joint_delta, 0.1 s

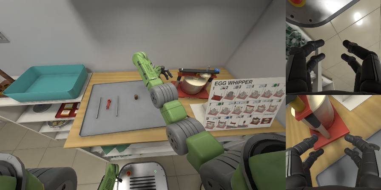R joints -16 54 32 11 22 -161 -71, 625 -216 958, -18 -76 -63, -83 45 -31, 59, tips 18 -42 147, 18 33 147, -18 35 147, -18 -32 147. L joints -2 -18 -12 72 147 57 147, 130 255 371, -9 24 -97, -83 51 21, 40, tips 18 28 147, 18 -28 147, -18 -28 147, -18 28 147. Torso joints 604. Base. Camera 109 -5 1446, 64 -4 -77, -7 -100 0

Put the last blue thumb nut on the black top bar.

R512487547489531538640488t500510500i500496500m500495500r500505500 L500501500498500499501499i500500500m500500500r500501500 B500500500
